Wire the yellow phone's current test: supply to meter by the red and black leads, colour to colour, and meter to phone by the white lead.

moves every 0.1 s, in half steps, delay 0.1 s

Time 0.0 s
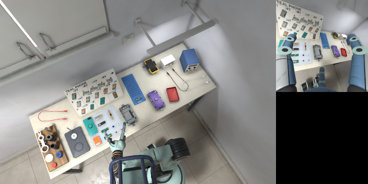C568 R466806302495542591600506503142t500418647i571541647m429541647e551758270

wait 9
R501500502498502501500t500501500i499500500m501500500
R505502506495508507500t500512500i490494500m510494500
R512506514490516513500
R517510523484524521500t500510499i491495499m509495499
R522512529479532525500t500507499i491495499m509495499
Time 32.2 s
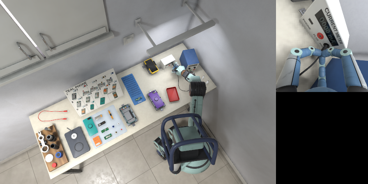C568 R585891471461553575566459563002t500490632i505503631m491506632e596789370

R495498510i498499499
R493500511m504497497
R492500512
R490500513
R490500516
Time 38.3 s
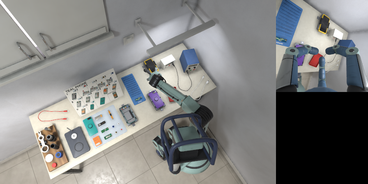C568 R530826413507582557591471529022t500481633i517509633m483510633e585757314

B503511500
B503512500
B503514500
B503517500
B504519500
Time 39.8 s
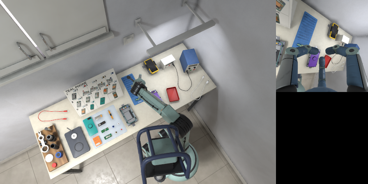C568 R500826398507582557591472529022t500481633i517509633m483510633e554757300

B508535500
B508536500
B508536500
B508537500
B508539501
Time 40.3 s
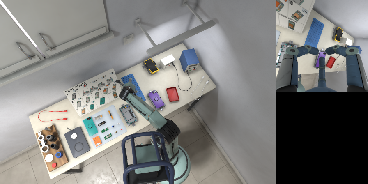C568 R482826390507582557591471529022t500481633i517509633m483510633e537757292

B508540501
B509539501
B509540500
B509540500
B509540500
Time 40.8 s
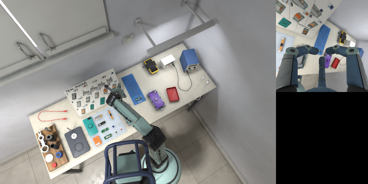C568 R462826381507582557591472530022t500481633i517509633m483510633e517757282

B509541501
B509542501
B509541500
B509540500
B509541500
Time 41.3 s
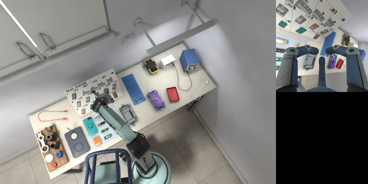C568 R441826371507582557591471530022t500481633i517509633m483510633e496757273

B509541501
B508540501
B508539500
B508538500
B509538500
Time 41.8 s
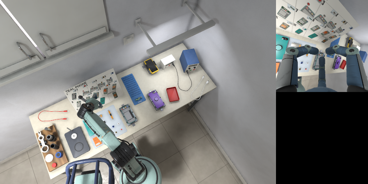C568 R421826361507582557591471530022t500481633i517509633m483510633e476757263

B509538501
B508537501
B507536500
B508535500
B508533500
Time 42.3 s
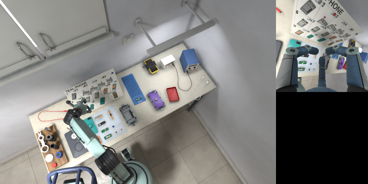C568 R402826352507582557591471530022t500481633i517509633m483510633e458757254

B507532500
B506531500
B506529501
B506528501
B506526500
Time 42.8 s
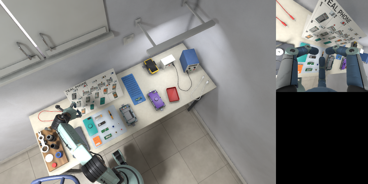C568 R386826344507582557591471530022t500481633i517509633m483510633e442757246

B506525500
B505524500
B505522500
B504520500
B504518500
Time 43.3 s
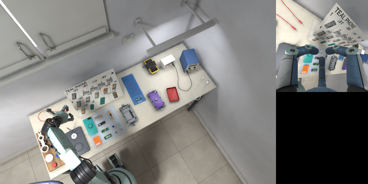C568 R374826338507582557591471530022t500481633i517509633m483510633e429757240

B504517500
B503515500
B503513501
B502511501
B502509500
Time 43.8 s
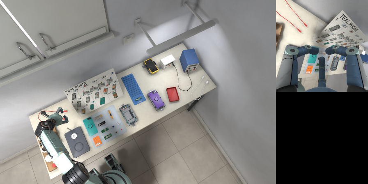C568 R366826335507582557591471530022t500481633i517509633m483510633e421757237

B502507500
B501505500
hold
hold
B500500500
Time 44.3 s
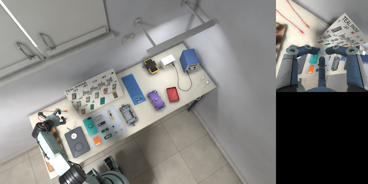C568 R362826333507582557591471530022t500481633i517509633m483510633e418757235

B501502500
B501503500
B501504500
B501504500
B501505500
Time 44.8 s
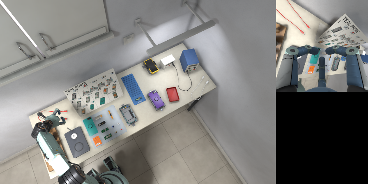C568 R362826333507582557591471530022t500481633i517509633m483510633e417757235

B501506500
B501507500
B502507500
B502508500
B502508500
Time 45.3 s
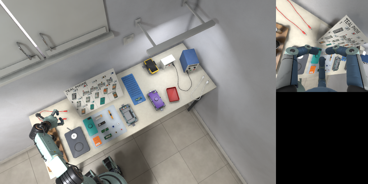C568 R359826331507582557591471530022t500481633i517509633m483510633e414757233

B502509500
B502510500
B502510500
B502510500
B502510500
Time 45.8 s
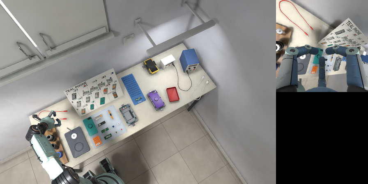C568 R354826329507582557591471530022t500481633i517509633m483510633e410757231

B502510500
B503511500
B503511501
B502510501
B502510500
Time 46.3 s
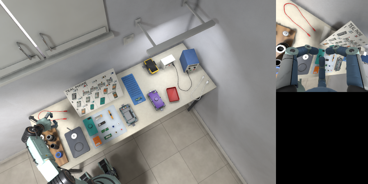C568 R349826327507582557591471530022t500481633i517509633m483510633e404757228

B502510500
B502510500
B502509500
B502509500
B502508500
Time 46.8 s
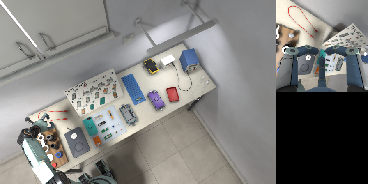C568 R344826324507582557591471530022t500481633i517509633m483510633e400757226

B502508500
B502507500
B501506500
B501505500
B501504500
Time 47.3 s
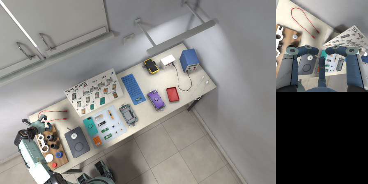C568 R340826322507582557591471530022t500481633i517509633m483510633e396757224

B501504500
hold
B500502500
hold
hold
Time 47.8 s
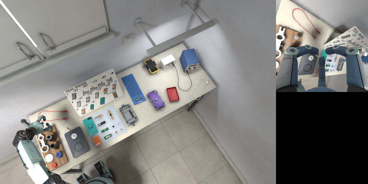C568 R338826321507582557591471530022t500481633i517509633m483510633e394757223

hold
hold
hold
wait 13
R501500502500502500500
R506494510496510501500
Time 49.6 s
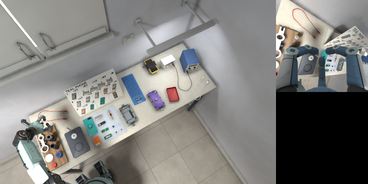C568 R338826321507582557591471530022t500481633i517509633m483510633e394757223

R514488520488520502500
R521484532483530504500
R526480541480536507500
R532478547477540509500
R533478548475540514500
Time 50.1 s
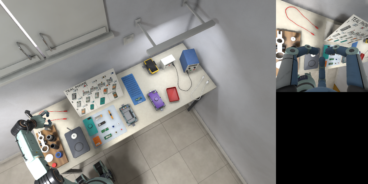C568 R344823329515589542597478511022t500481633i517509633m483510633e389760231

R531492549474528528500
R526510543481514545500
R520526533505504561500
R510536521530500566500
R502542512532504559500
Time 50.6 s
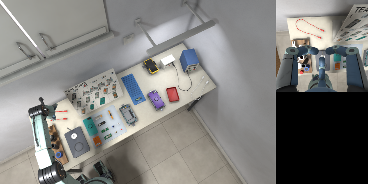C568 R350825340485594531598517495022t500481633i517509633m483510633e389763240

R498550510524510550500
R493556511519514541500
R492556506518518534500
R488558502518522527500
R484562503514526520500
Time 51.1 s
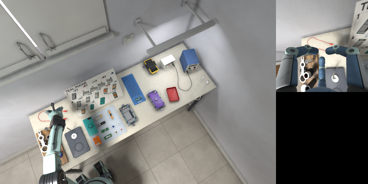C568 R348838343456572553582556492022t500481633i517509633m483510633e394759230

R484564503511526509500
R481564503507526502500
R480562501504524489500
R479564500504520473500
R477564504500520472500
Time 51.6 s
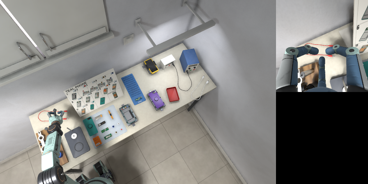C568 R344855344470568567579557478022t500481633i517509633m483510633e391761235

R477564504492526475500
R481560503483528477500
R481554503479528478500
R483550504472528479500
R483546504467528483500
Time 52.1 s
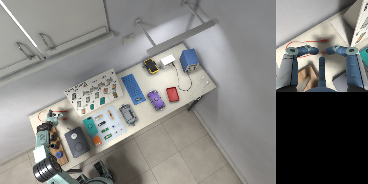C568 R339872344503579561582533454022t500481633i517509633m483510633e379768246

R485542504466526484500
R487538503464522486500
R488534505460524481500
R489528509454530473500
R490524506458526478500
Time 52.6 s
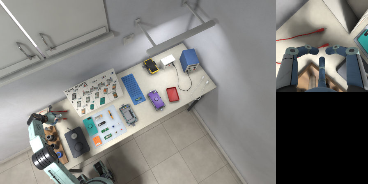C568 R337882344529592527571499429022t500481633i517509633m483510633e367784261

R494518502472514492500
R500506500487506500500
hold
hold
hold
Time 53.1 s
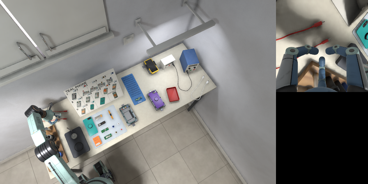C568 R336885344536593507563481425022t500481633i517509633m483510633e361800271

R500500500
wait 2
R507510502502500493500
R512522505502500487500
R515532506504500483500
R518536506504500481500
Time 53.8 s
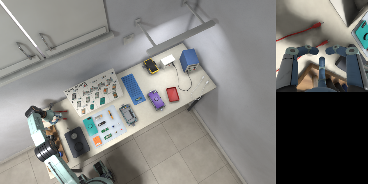C568 R337888345541591508562479424022t500481633i517509633m483510633e360801272

R519536504503500482500
R517534504502500487500
R511528501502500493500
R506520500
R503512500
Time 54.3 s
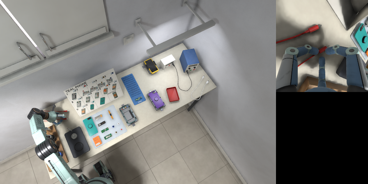C568 R342896346552585510559473424022t500481633i517509633m483510633e357808274

hold
hold
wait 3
R498504501
R498506501
R498508501
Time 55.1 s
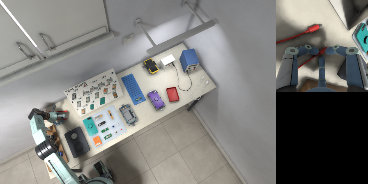C568 R342898346552585511559473424022t500481633i517509633m483510633e357809275

R500506500
R500506500
R500506500
R500506500
R500500500
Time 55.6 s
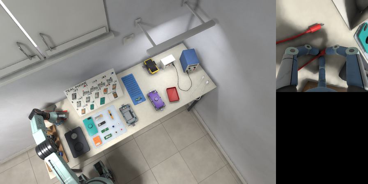C568 R342900346552585511559473424022t500481633i517509633m484510633e356810275

hold
Rm500499500
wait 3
R500504500t500503500i498499500m502498500
R500506500t500505500i495498500m504497500
R501506502t500505500m504497500
R501506502t500504500i495497500m504497500
R501508502t500504500i500499500m504497500
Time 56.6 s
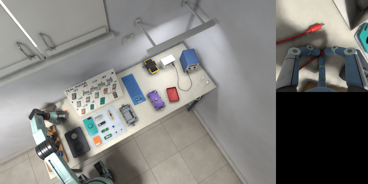C568 R342900346552585511559473424013t500486633i513508633m488508633e356810275

R500508500t500504500m499500500
Rt500504500m499500500
R501508502t500505500
Rt500505500
R500506500t500500499i497499499m502498499
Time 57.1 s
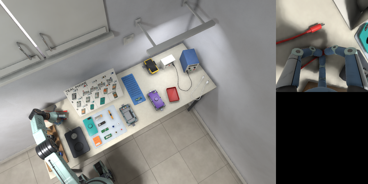C568 R342900346552585511559473424009t500492633i514508633m489508633e356810275

R502492499t500503497i494497497m505495497
R502474499
R502462499t500503498
R500462500t500502498i499499500m503497498
R500478500
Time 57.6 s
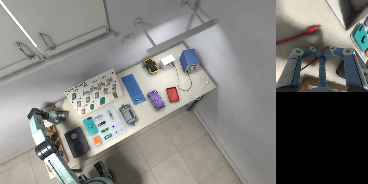C568 R342895346552585511559473424004t500493633i509505630m490507632e357808274

hold
R500500500
hold
hold
R497478500500496500500
R495454497500490497500
